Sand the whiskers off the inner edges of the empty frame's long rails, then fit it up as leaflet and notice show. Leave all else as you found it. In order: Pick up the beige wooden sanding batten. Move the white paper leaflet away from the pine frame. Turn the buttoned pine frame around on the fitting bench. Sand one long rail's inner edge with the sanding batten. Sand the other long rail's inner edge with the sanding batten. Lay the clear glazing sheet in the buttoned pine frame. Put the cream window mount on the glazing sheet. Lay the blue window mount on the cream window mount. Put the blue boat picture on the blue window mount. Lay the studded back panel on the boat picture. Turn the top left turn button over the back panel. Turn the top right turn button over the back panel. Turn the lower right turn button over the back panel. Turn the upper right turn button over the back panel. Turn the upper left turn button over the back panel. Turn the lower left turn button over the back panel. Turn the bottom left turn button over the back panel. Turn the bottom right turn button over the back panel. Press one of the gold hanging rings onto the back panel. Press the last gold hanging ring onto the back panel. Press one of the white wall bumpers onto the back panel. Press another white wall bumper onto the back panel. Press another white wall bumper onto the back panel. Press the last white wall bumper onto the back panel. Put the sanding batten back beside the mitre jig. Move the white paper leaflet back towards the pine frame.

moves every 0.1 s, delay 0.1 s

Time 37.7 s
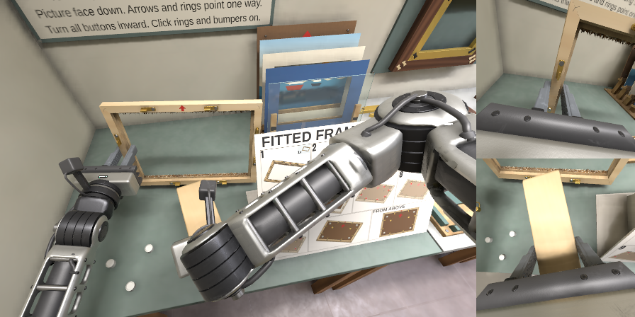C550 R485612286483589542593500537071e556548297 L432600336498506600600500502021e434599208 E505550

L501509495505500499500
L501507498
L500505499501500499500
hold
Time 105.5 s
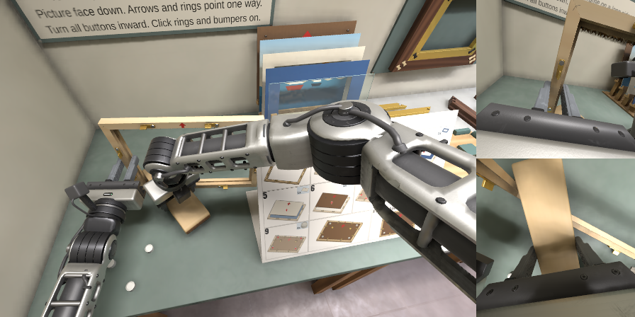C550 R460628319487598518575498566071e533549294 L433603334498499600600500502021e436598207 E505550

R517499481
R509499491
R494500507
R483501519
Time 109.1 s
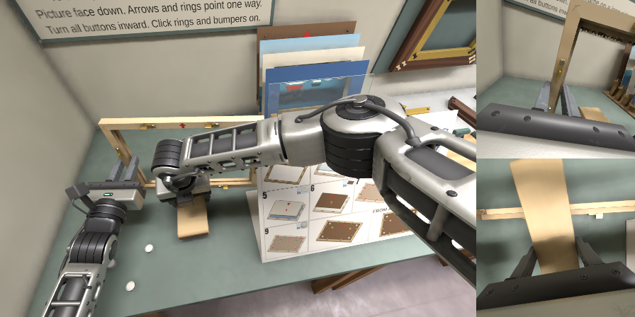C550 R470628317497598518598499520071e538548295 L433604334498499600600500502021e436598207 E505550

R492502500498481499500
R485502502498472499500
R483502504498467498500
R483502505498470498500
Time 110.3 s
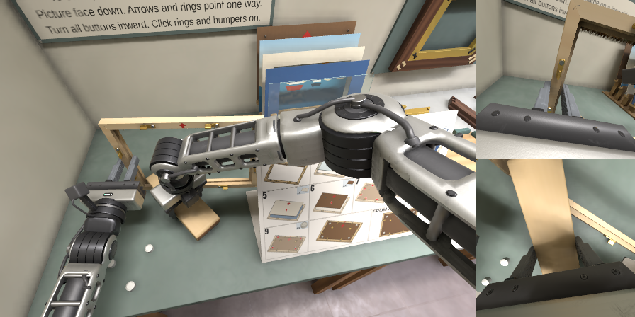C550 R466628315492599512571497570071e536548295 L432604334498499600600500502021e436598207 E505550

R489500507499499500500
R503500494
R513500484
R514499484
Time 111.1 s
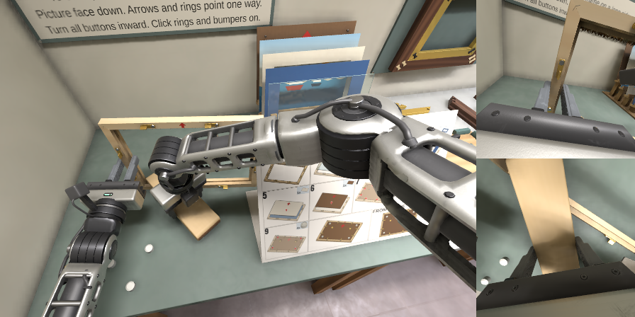C550 R465628316494599511571497570071e533548294 L432604334498499600600500502021e436599207 E505550

R490500507499499500500
R503500494
R513500484
R514500484
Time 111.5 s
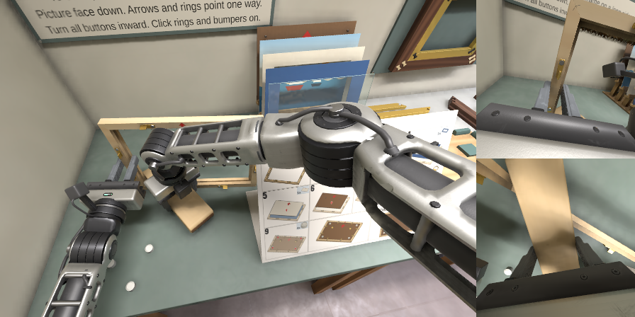C550 R463628318494599510572497569071e532549293 L433604334498499600600500502021e436598207 E505550

R507499491
R495500505
R485500516
R484500515500500500500
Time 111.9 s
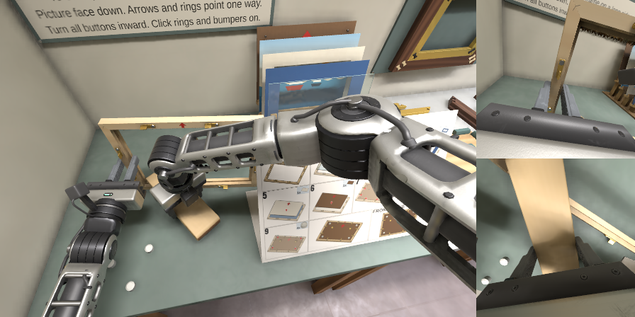C550 R466628315494599510571497570071e535548295 L432604334498499600600500502021e436598207 E505550

R490501507
R504500494
R514500484
R514499484499498500500
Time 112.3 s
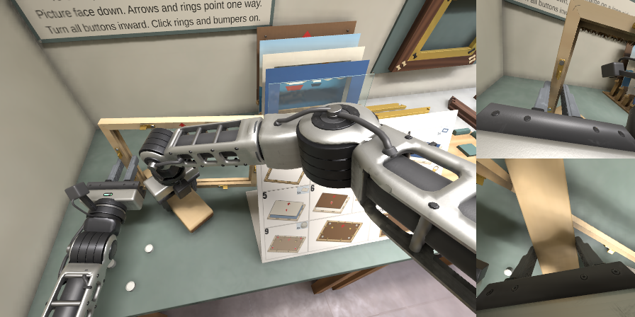C550 R463628318494599510572497569071e531549293 L433604334498499600600500502021e436598207 E505550

R507499491
R495500505
R486501516
R484500515500500500500
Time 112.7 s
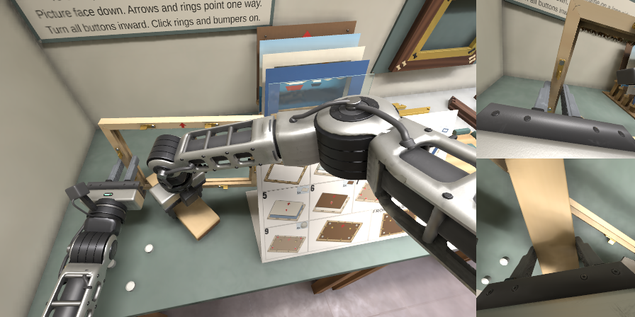C550 R466628315495599509571497570071e535548294 L432604334498499600600500502021e436599207 E505550

R488500508
R503500494
R513499483
R513499483499498500500
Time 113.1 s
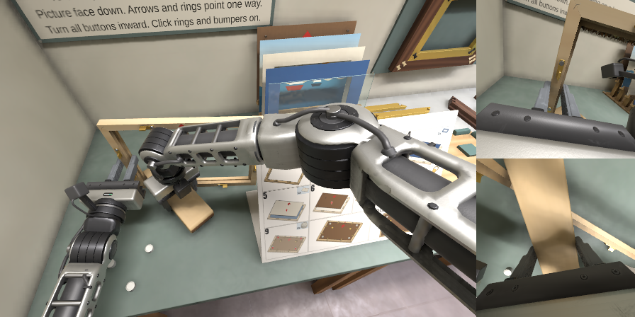C550 R464628317495599510572497569071e533548294 L432604334497499600600500502021e437598207 E505550

R507499490
R495500506
R486501516
R484500515
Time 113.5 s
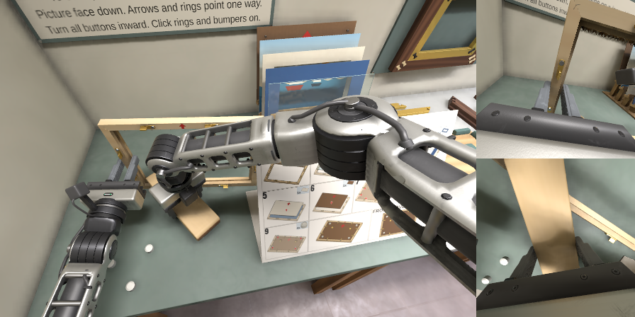C550 R466628315495600509571497570071e534548294 L432604334498499600600500502021e436598207 E505550

R490500507499499500500
R503500494
R513500484
R514499483
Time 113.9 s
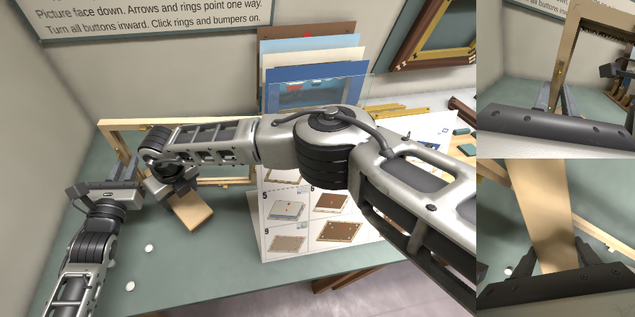C550 R463628318496600508572497569071e530549292 L433604334498499600600500502021e436599207 E505550

R507499490
R495500505
R486501516
R485500515500500500500
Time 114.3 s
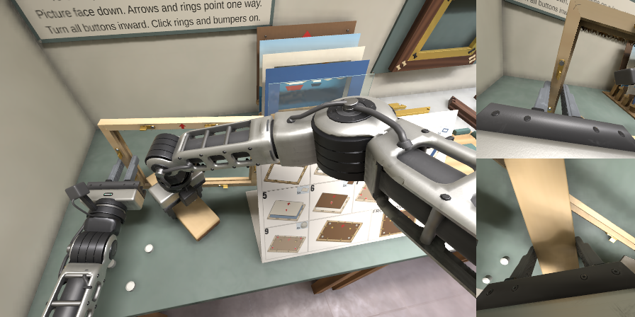C550 R465628316496600508572497570071e531549293 L432604334498499600600500502021e436599207 E505550

R490500508
R498501501500504501500
R504501496500512501500
R511501495500520501500
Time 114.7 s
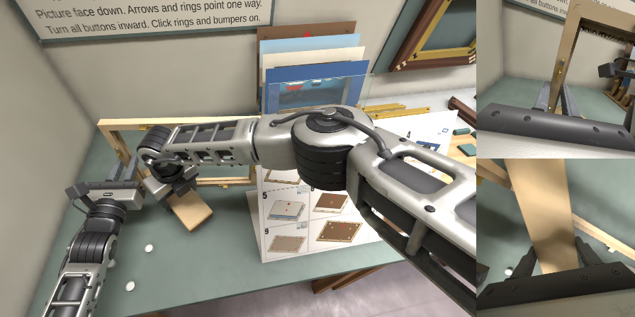C550 R462628319496600508573498568071e528549292 L433604334498499600600500502021e436598207 E505550

R514501495500524501500
R513501497499521501500
R509500498499516501500
R505501499499509500500
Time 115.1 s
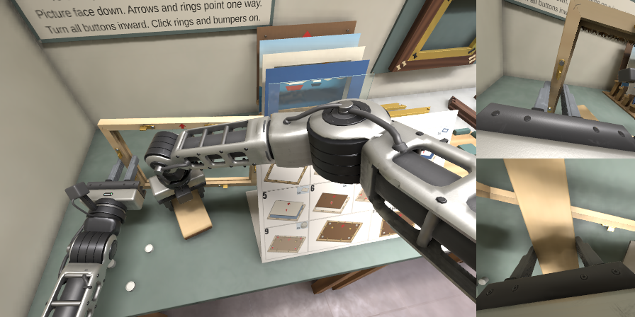C550 R467628317497599510590499543071e534549294 L433604334498499600600500502021e436598207 E505550

R502501499
hold
hold
R502496494498501500500
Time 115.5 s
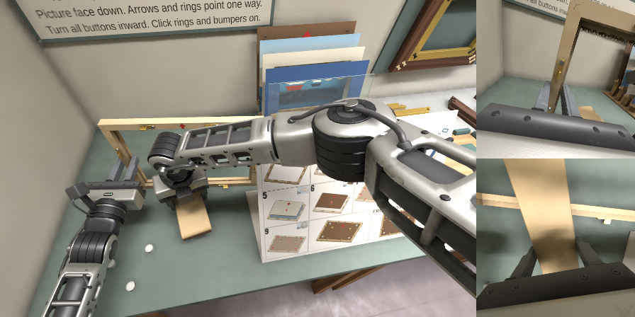C550 R468628316498599510593499535071e535548294 L433604334498499600600500502021e436598207 E505550

R504491487497502500500
R510484477497501500500
R517480467
R525477459499498500500
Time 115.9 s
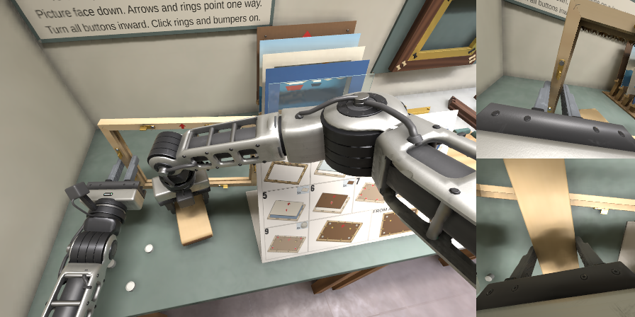C550 R470625311498600507594500534071e539546296 L433604334498499600600500502021e436598207 E505550

R529477456499497500500
R528482459499497500500
R523491466499499499500e516491502
R513508480500504499500e505502500
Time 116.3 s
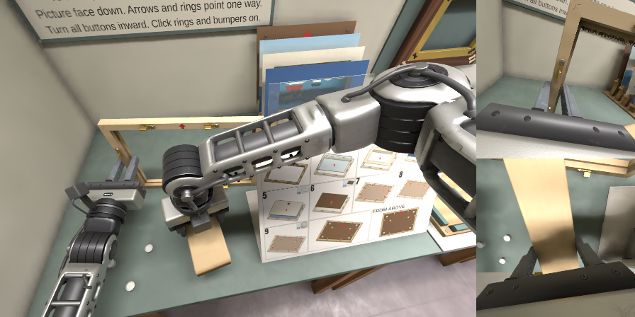C550 R481616293497600506593501537071e551540299 L433604334498499600600500502021e436598207 E505550

R503523494500509500500e497513498 L501501500
R498528500500508500500e494518497 L501497502498500499500
R498524501500505500500e495515497 L500492504497500500500
R499521500e496513497 L500479510497499502500
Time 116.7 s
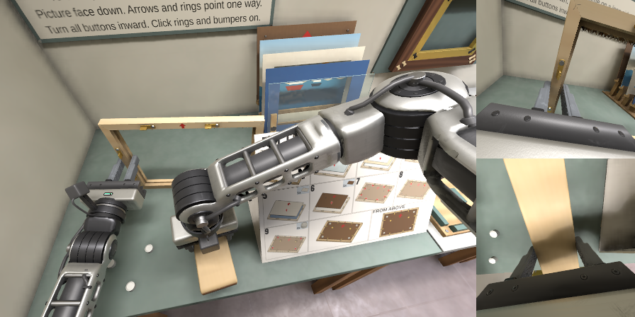C550 R485623288499600506596500528071e552543298 L433604334498500600600500502021e436598207 E505550

R500519500e498509498 L499469517497498504500
R501515500 L498458528498495508500
R500510500 L496451536500493513500
L496447539501493516500
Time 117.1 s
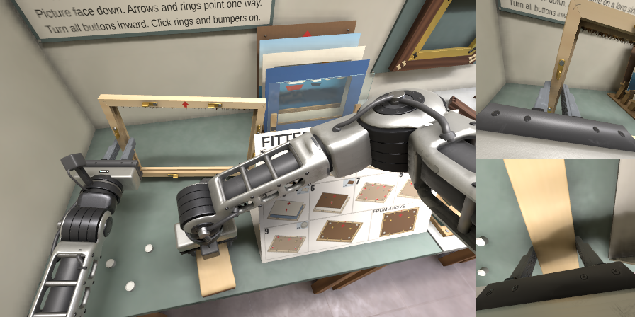C550 R485632288499600506596500526071e550548297 L432589344492505600599512508021e437603222 E505550

R500502499500500500520 L496447539499493517500
L497447537496494519500
R500500500500500500516 L498447534493496522500
R500496501503500501500 L499449531489498524500
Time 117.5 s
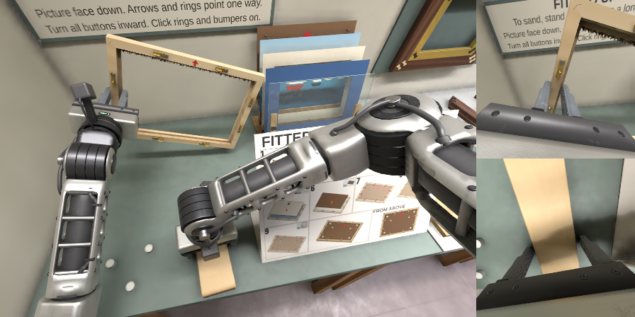C550 R484633288499600505596500526091e550549297 L431569358482505598592537515021e436604243 E505550

R499492501506500502500 L500454528485499525500
R500486500511501503500 L503464526483501525500
R500481501516501505500 L506476525482503524500
R500477501519500505500 L510490523481506523500
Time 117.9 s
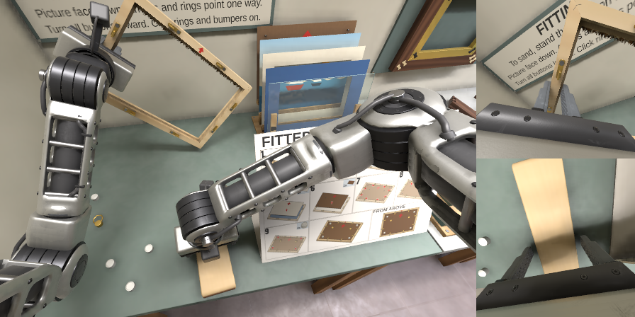C550 R484630288496599514597500526093e550546297 L431550371476518596570572504021e425592272 E505550

R500476501519500505503 L513501522481509522500
R499481501515500504500 L515508521480511521500
R500488501510500503500 L517512519480512521500
R500494501505500501500 L521517516480514520500
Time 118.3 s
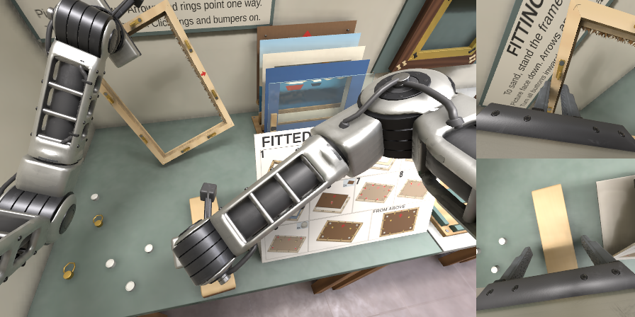C550 R484620289489591541597500526096e549541298 L437550382478540589535588469021e421575289 E505550

R500498500 L525522512480516518500
L529526509481519517500
L531530507481521516500
L532531505480521516500
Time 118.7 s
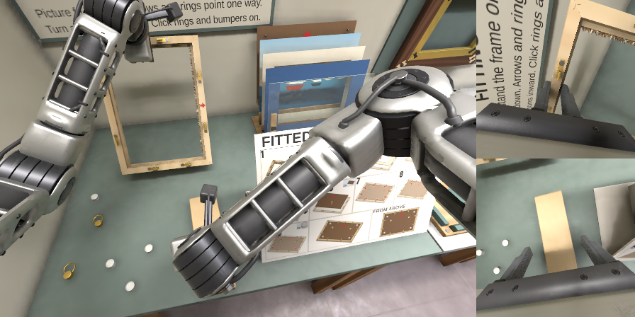C550 R484619289488589544597500526096e548541298 L448560387486560579497579439021e423568295 E505550

L532531504480521516500
L532532501481522515500
L530534497482523513500
L529536490483524511500
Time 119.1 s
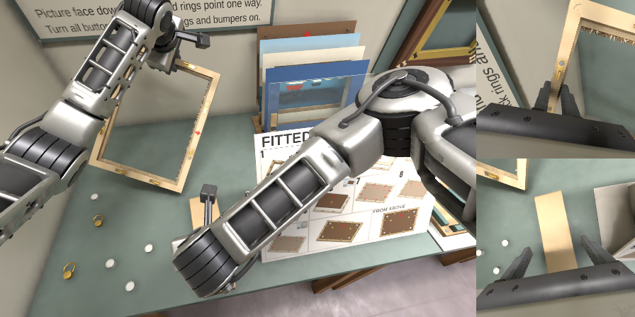C550 R484619289488589543597500526096e548541298 L460573388492576565463558427021e429564299 E505550

L528538484484525509500
L527541478484525508500
L527542475484526507500
L527541474485526506500
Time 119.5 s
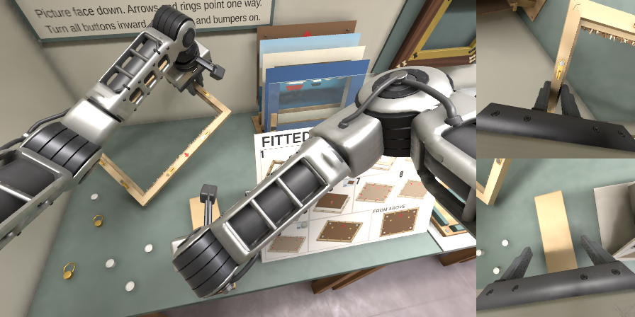C550 R484619289488589543597500526096e548541298 L474592381502590543427531439021e435565300 E505550

L526541474485526506500
L525542473485526507500
L524541474485526507500
L524540474485526507500
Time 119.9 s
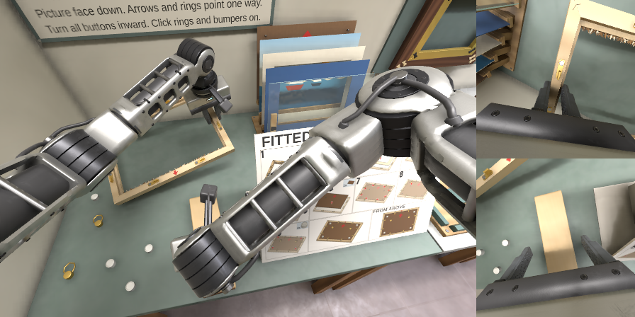C550 R484619289488589543597500526096e548541298 L484608371506597524408515464021e439567300 E505550

L522537476486524507500
L516532482490518505500
L510526489494511503500
L504522495497505502500
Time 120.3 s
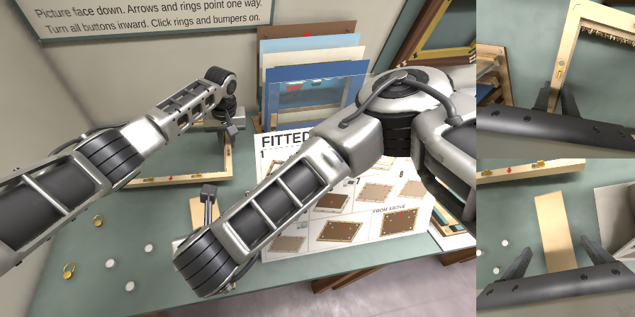C550 R484619289488589543597500526096e548541298 L493626361503600502400503499021e452566300 E505550

L501517499
L499513500
L501509500
L500505499499500500500
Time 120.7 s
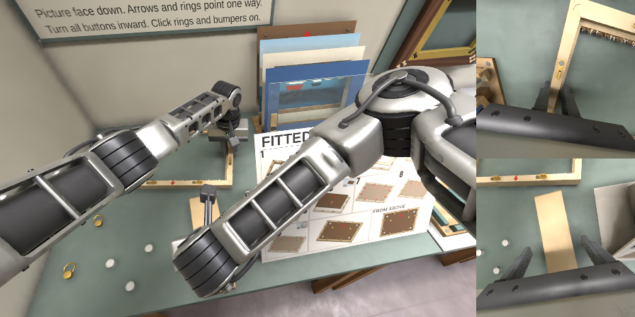C550 R484619289488589543597500526096e548541298 L494632360501600501400501501021e455566299 E505550

L500502500499499500525
hold
hold
hold
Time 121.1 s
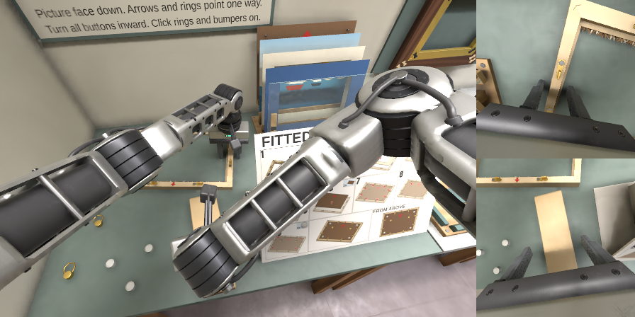C550 R484619289488589543597500526096e548541298 L494634360500600500400500501046e457566299 E505550

L500499500
L500494500
L500487500
L498479501500498500500
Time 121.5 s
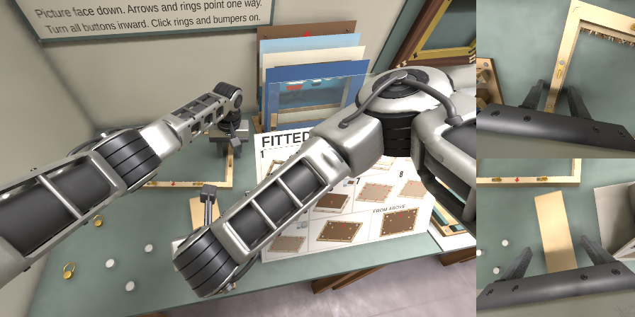C550 R484619289488589543597500526096e548541298 L494632360500600500400500500046e457566299 E505550

L496475501500494500500
L489479504500484500500
L481487506499474500500
L475493508499466500500
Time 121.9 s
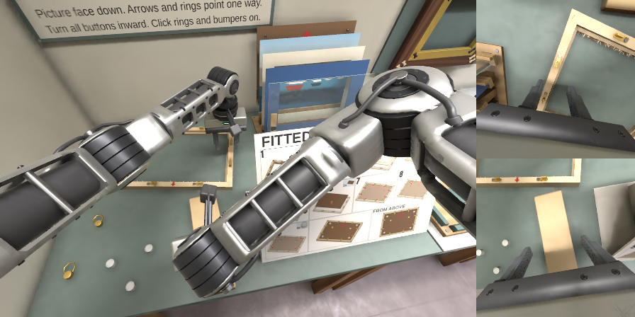C550 R484619289488589543597500526096e548541298 L489622362500600499402500478046e451565301 E505550

L473496509500462500503
L472498509500460500500
L471498509500460500500
L471498509500460500500
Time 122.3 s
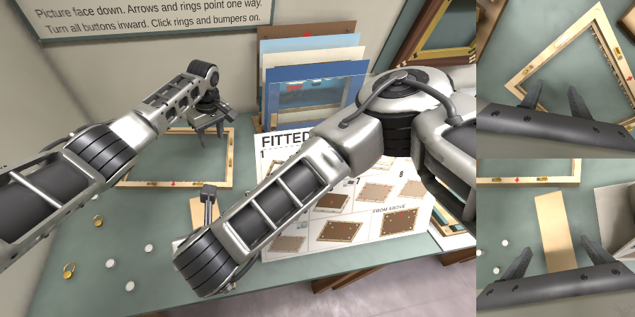C550 R484619289488589543597500526096e548541298 L479621365501600500426500433049e447565301 E505550

L471498510500459500500
L471499509500459500500
L470498508500460500500
L467499504500460500500
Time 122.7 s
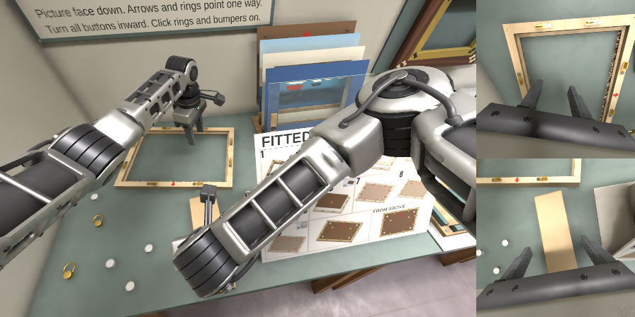C550 R484619289488589543597500526096e548541298 L466620369501600500477500403049e442565301 E505550

L465500500500460500500
L462502497500460501500
L461502495500460500500
L459502493500459500500
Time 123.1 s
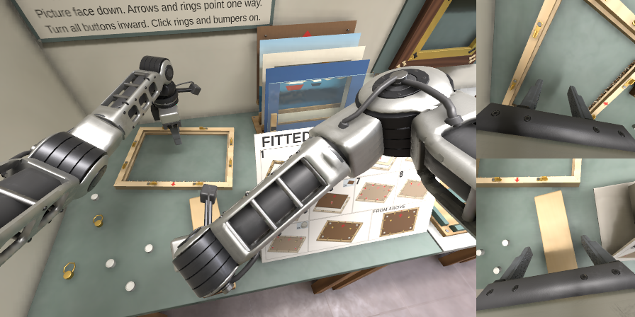C550 R484619289488589543597500526096e548541298 L451620369501600501536500407049e435567299 E505550

L459503493499459500500
L459503493499460500500
L459503493500460500500
L459502493500460500500
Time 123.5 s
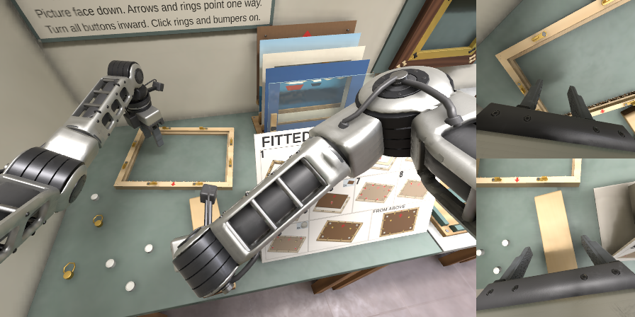C550 R484619289488589543597500526096e548541298 L433621366501600500583500444049e426571295 E505550

L462502494500462500500
L476501496500476500500
hold
hold
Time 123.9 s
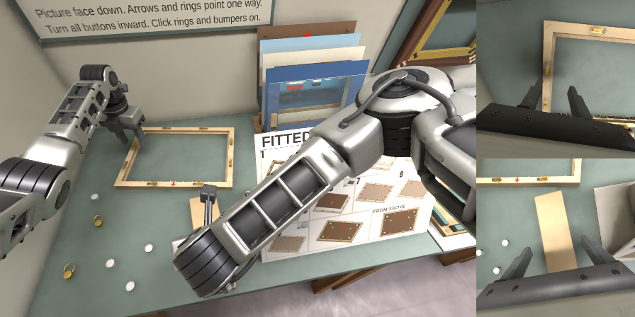C550 R484619289488589543597500526096e548541298 L420622364501600501599499485049e420572291 E505550

hold
hold
L492501499500492500500
L485501498500485500500
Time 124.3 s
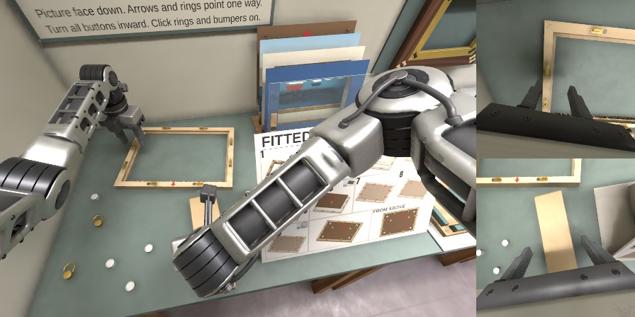C550 R484619289488589543597500526096e548541298 L419622364500600501599500489049e420572291 E505550

L487501498500489500500
L496500499500496500500
hold
hold
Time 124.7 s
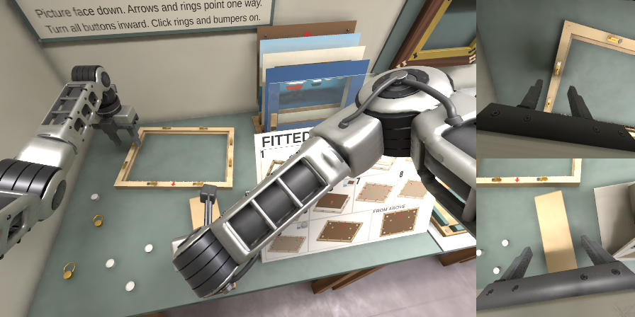C550 R484619289488589543597500526096e548541298 L416622363500600501600500500049e419572291 E505550

R500504499501500500500 L500504500
R501508499502500501496 L500508500500501500497
R501514499503500501500 L500512499
R501519499504500501497 L500516499500500500497
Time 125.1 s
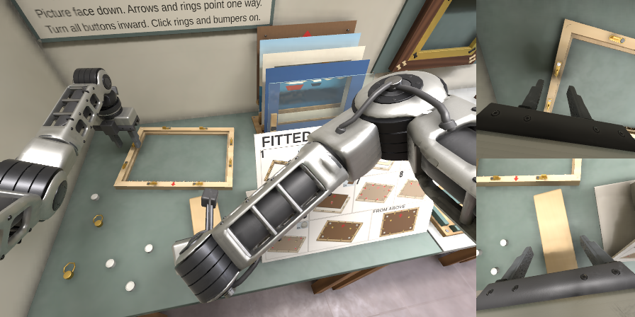C550 R484622289488588546597500526092e547544298 L416625363500600501600500499046e419573291 E505550

R500522497504500501500e491513496 L500518499
R501521498505501501500 L500518500
R501517498504501501500 L500515500
R501512499502500501500 L500510500
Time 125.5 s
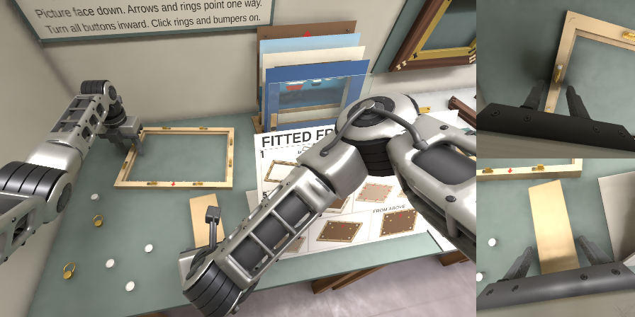C550 R485630288487585551597500525089e545548296 L416632363500600501600500499044e420573291 E505550

R500506499 L500505500500501500500
R500502499500500500460 L500501500500501500460
R500500500500500500460 L500499500500500500460
R500500500500500500460 L500500500500500500468
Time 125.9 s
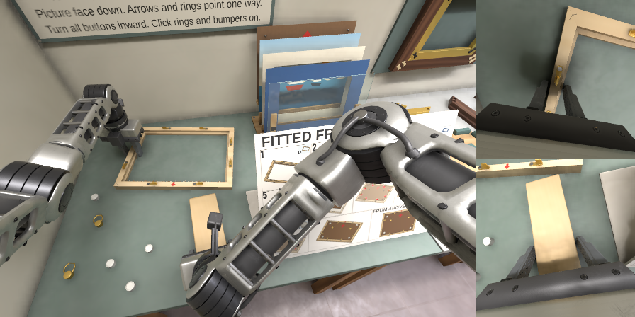C550 R485632287486584552597500525071e544551295 L416634363500600501600500498021e421573291 E505550

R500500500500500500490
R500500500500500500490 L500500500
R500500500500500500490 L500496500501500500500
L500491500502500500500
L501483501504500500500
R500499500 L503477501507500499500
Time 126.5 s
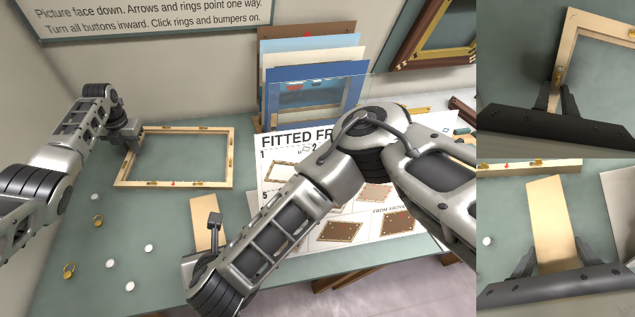C550 R485632287486584552597500525071e544551295 L416631363499600503600501498021e419575289 E505550

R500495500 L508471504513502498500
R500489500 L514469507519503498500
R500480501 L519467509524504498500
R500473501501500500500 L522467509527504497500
